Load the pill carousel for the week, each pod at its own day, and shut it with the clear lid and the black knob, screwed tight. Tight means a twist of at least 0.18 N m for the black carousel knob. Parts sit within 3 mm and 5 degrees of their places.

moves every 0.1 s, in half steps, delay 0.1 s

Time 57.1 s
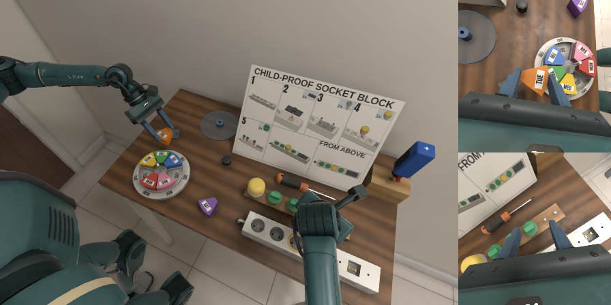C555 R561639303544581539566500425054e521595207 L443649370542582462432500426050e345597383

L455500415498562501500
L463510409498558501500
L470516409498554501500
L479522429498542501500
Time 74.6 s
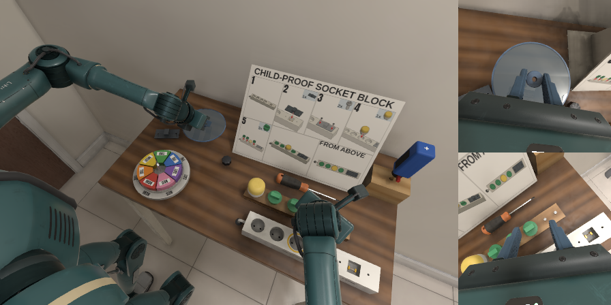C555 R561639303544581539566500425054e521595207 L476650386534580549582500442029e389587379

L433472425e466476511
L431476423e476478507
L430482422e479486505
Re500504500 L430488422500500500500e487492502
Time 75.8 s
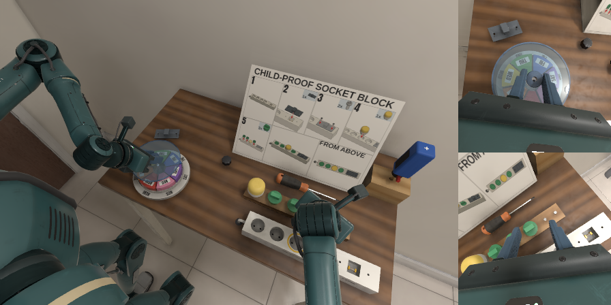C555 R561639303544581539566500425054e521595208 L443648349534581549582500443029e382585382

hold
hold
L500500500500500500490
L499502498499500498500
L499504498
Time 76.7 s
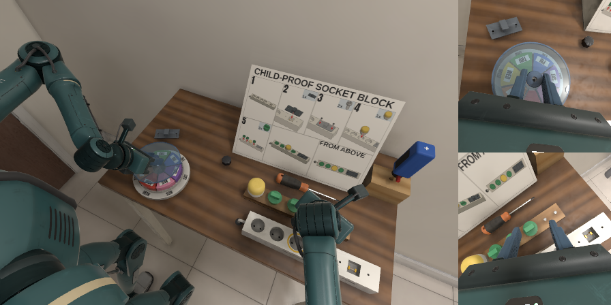C555 R561639303544581539566500425054e521595208 L443650348535581548582499443029e382586382

L500512500
L498516501498500501500
L500500500498500501500
hold
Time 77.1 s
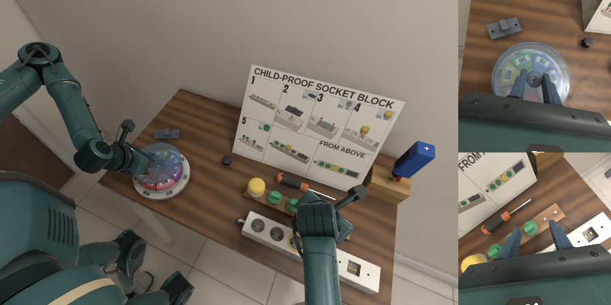C555 R561639303544581539566500425054e521595207 L443650348535580548582499443029e382587382

hold
hold
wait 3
L497500500
hold
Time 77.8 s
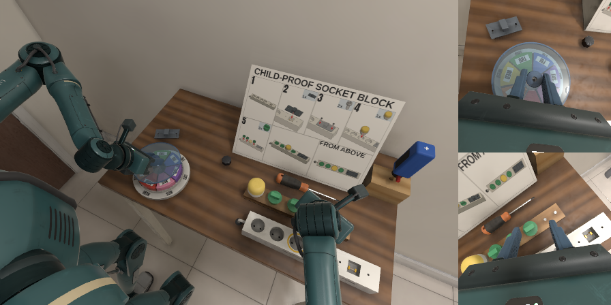C555 R561639303544581539566500425054e521595208 L443650348535581548582499443029e382587382

L499502498
L500504500
L500508500498500501500
L500512500
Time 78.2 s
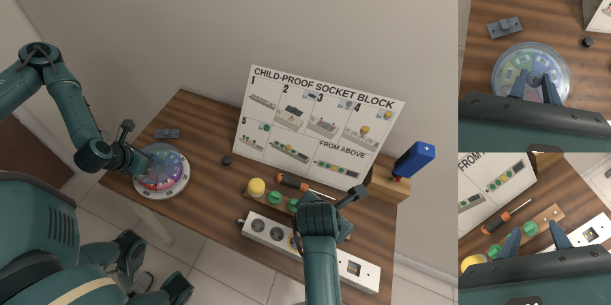C555 R561639303544581539566500425054e521595208 L443650348535580548582499443029e381587382

L500500500500500500500
hold
hold
hold
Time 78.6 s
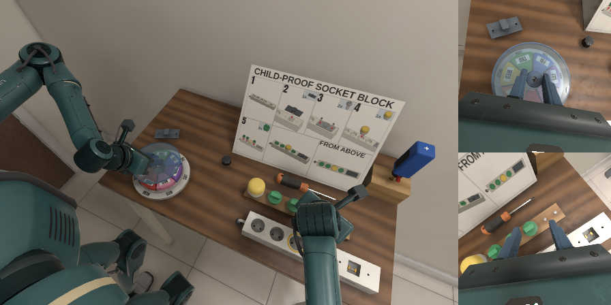C555 R561639303544581539566500425054e521595208 L443650348535580548582499443029e381587382

hold
hold
L500500500498500501500
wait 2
L501502502
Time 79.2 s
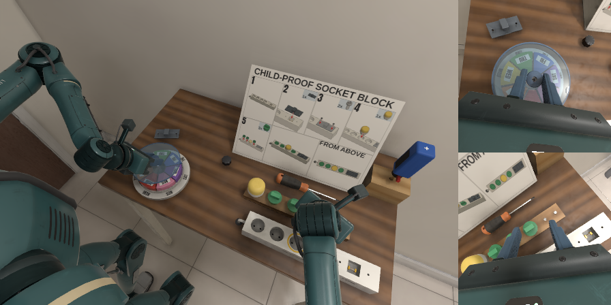C555 R561639303544581539566500425054e521595208 L443650348534581548582499443029e381587382

L502502503
hold
L498502501
L496502501
hold
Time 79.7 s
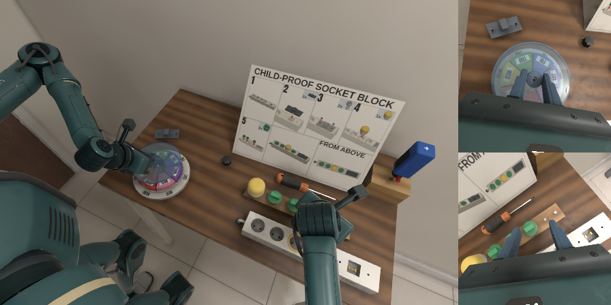C555 R561639303544581539566500425054e521595208 L443650349535581548582499443029e381587382

L498502497
L499502496
L501502494
L502502496
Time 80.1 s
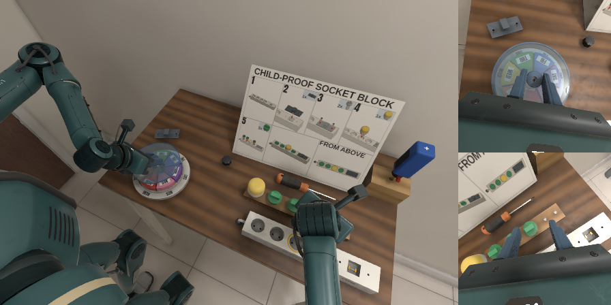C555 R561639303544581539566500425054e521595208 L442650348534581548582499443029e381587382

L504502499
L506502501
L504502502
L502502503
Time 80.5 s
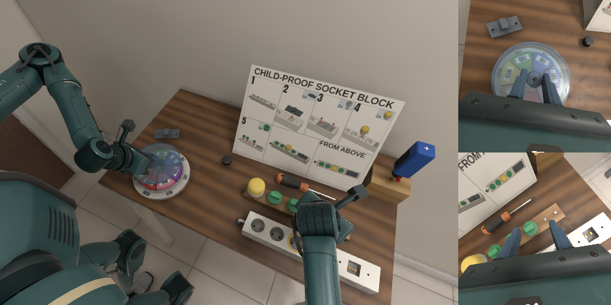C555 R561639303544581539566500425054e521595207 L443650348534581548582499443029e382587382

L500500503
L497498502
L496502501
L498506501
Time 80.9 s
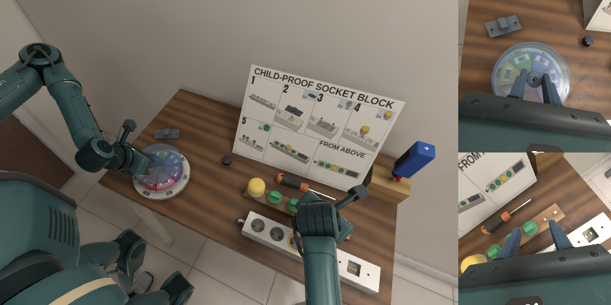C555 R561639303544581539566500425054e521595207 L443650348535581547582499442029e381587382

L498510501
L497510502
L497510502
L497510502
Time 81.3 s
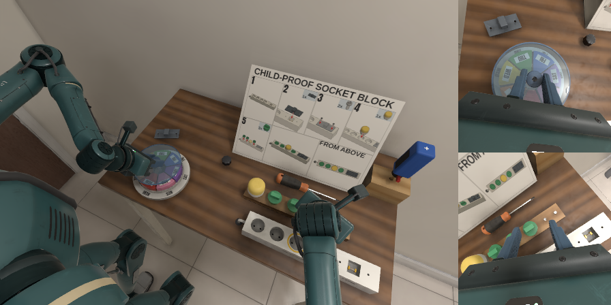C555 R561639303544581539566500425054e521595208 L443652348535581547582498442029e381588382

L497512502
L497512502
L497510502
L497510502
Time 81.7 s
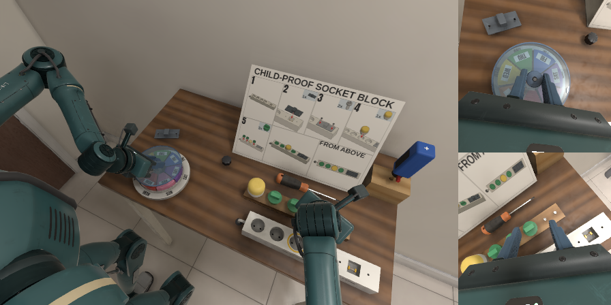C555 R561639303544581539566500425054e521595207 L443654348535581547582498442029e382590382

L497512502
L497512502
L497512502
L497510502
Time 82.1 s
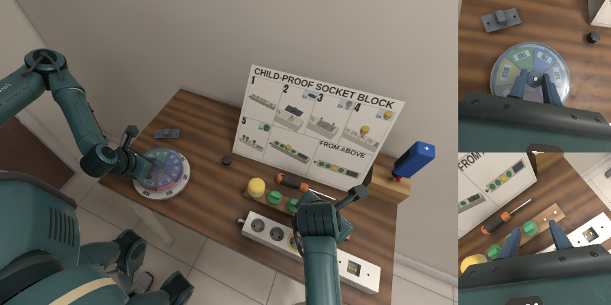C555 R561639303544581539566500425054e521595208 L443656348535581547582498442029e382592381

L497508502
L497508502501500502515
L497506502501500502513
hold
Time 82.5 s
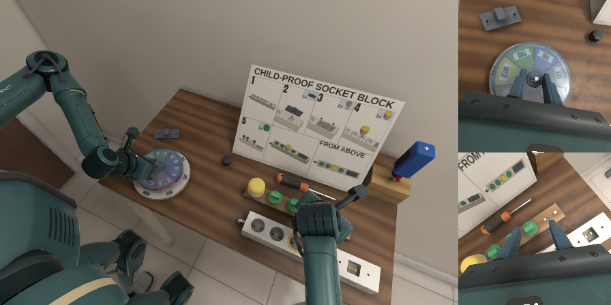C555 R561639303544581539566500425054e521595208 L443658348535581548582499442039e382592381

hold
L500500500
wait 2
R495498503496494498500 L500494500
R488494511489484495500 L500488500
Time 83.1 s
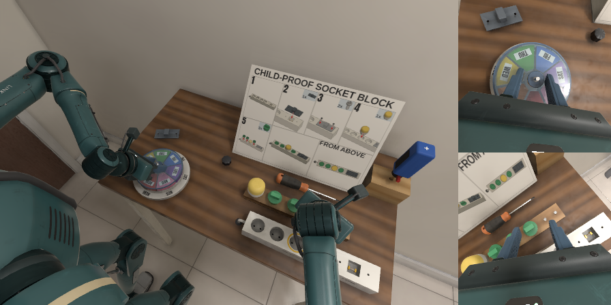C555 R561639303544581539566500425054e521595208 L442658348534581548582499442042e382592381

R478492521481472491500 L497476507e492480503
R470490526476462490500 L492468516e480472507
R464492533470456489500 L480464538500498500500e452466515
R461496535469452487500 L468466562500496500500
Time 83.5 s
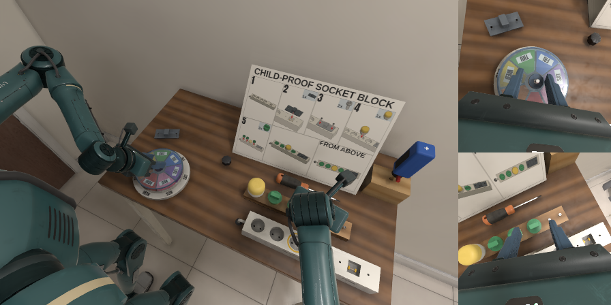C555 R556637307541584537581485443054e523597214 L441652351534581548582499442042e377587383

R459498536469448487500 L458470583500496500500
R460500533470448489500 L452476592
R461502532470448489500 L450480596501496502500e384476498
R461502532471448491500 L452484595e393478490
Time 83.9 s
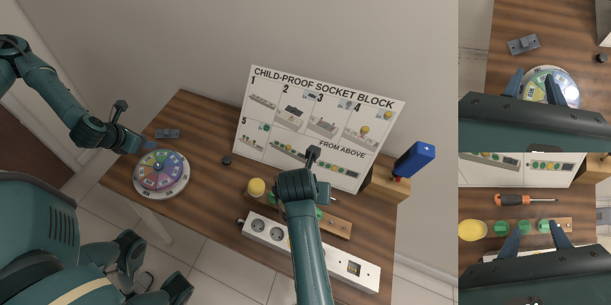C555 R548637314536587532593470477054e525598221 L434647366533581548583499444042e358583385

R463502534473448492500 L451484598500496500500
R461504535474446491496 L450486599500496500500
R460506533475446493500 L450488596500496500500
R460506533475446493500 L450488596500496500500
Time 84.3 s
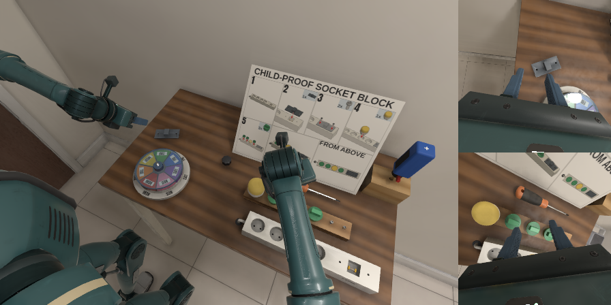C555 R538638322530592527589463527050e526599234 L422643389531581549585500447042e332580380

R461508535477446494500 L450490596501496502500e446498475
R461508535478444496500e500494549 L450492596501496502500e455496478
R461508532478442496500 L452494595500496500500
R461506532479444495500 L455498585
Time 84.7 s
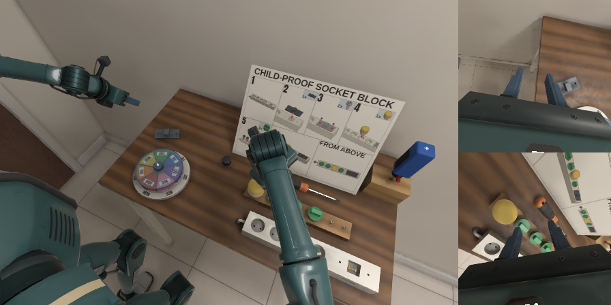C555 R530639330524595521568468566050e526598245 L412641410529581550586500449042e321581375

R460510533480444497500 L468502562500498500500
R461510535480444499500 L479502539
R461512535480442499500 L489500520501498502500
R460510533483442500500 L497500507
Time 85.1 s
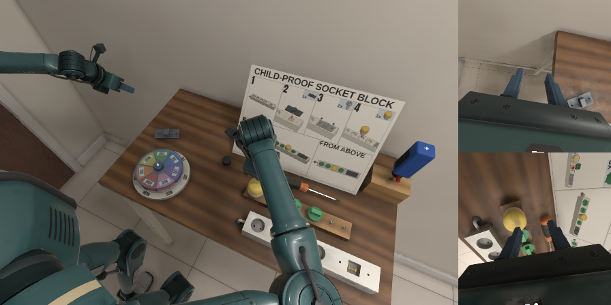C555 R521641337518597515533479592050e525598256 L405642422529581550587500450042e319581374

R460512533484442502500
R461512532487442502500
R461514532487442502500
R460514533487442502500
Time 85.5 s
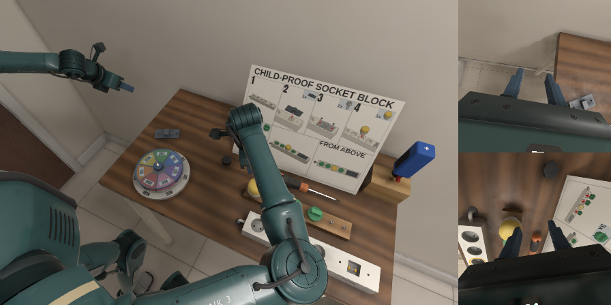C555 R513644344511599511491490599050e521597266 L405642423528581551587501451042e319581374

R461516535488442504500
R461518535488440504500
R463520534489440505500
R461522532490442507500
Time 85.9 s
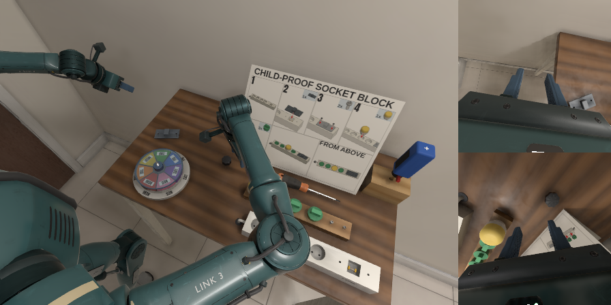C555 R504648351505600505449499586050e516598276 L405642423528581551587501451042e319581374

R466528529492450506500
R472532522493458505500
R483528514497472502500
R492520506498486501500
